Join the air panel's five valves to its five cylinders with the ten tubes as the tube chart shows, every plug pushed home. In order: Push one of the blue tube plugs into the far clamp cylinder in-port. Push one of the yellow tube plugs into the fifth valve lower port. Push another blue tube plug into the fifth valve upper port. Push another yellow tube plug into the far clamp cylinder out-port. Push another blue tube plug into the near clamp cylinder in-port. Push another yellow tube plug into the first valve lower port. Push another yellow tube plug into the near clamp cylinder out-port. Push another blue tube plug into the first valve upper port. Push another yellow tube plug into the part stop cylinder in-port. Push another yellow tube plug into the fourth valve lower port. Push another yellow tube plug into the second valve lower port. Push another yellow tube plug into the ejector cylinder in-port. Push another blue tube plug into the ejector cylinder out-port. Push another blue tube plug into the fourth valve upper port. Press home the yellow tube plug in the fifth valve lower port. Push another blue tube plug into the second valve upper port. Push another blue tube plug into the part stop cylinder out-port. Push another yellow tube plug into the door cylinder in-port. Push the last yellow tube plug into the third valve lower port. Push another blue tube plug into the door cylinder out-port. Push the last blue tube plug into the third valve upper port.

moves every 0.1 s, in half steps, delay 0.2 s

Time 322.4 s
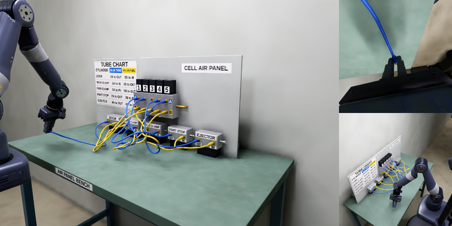C511 R355579538460589522452500412012e363457483

R610450496500560500500
R614452496500560498500
R614454496498560498500
R612454498498560498500
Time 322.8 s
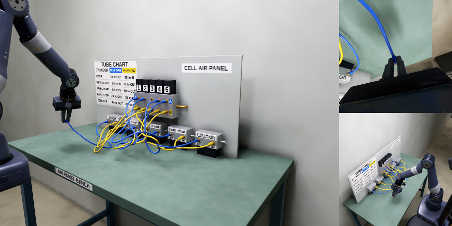C511 R379566537472589537419500441012e366451469

R612454498500560498500
R616454496500560498500
R614456494500558500500
R616456494500560500500
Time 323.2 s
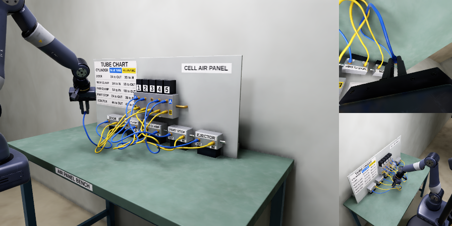C511 R403556536492589545402500482012e367449461

R614458492500560498500
R614458492500558498500
R614458490498556498500
R614458490498550498500
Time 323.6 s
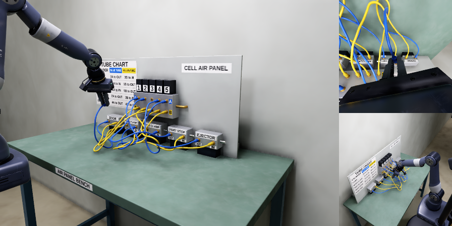C511 R429547535512589544404499527012e370449459

R614460492500540498500
R610466494500528500500
R600474497500516500500
R581492505
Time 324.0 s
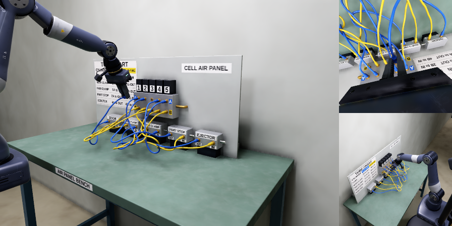C511 R454538533526589537418500558012e376452461

R562512513500502498500
R538528518
R524534518
R512528515
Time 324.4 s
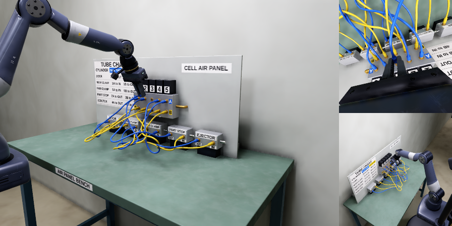C511 R470538534528589536421500562012e387458466

R507518509
R502506504
hold
hold
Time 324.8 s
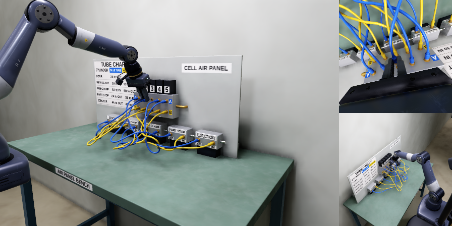C511 R473544537528589536421500562012e392461470

hold
R502498502
R505498506502498500500
R509498509
R511496513502496498500
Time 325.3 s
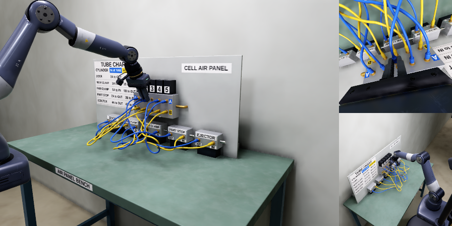C511 R473544538528589536421500562012e392462470

R512498515
R511498513
R509498511
R512496515
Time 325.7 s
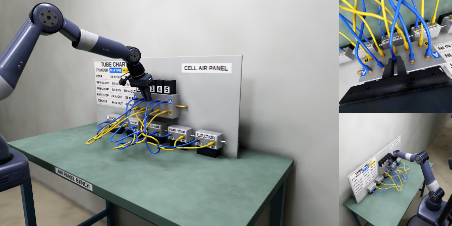C511 R476544541528589537420500560012e394464472

R512496515
R512496515
R509496511
hold
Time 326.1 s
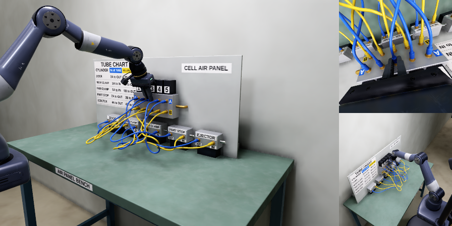C511 R477544542527589536420500560012e396466473

hold
R502498502
R498498496
R495498494
hold
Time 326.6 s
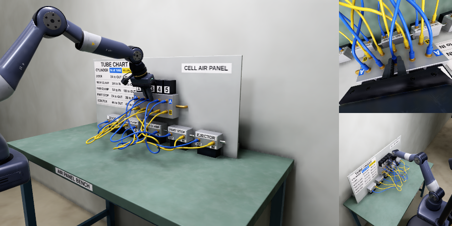C511 R477544543527589537420500560012e396466473

hold
R498498498500500500517
hold
R495490494
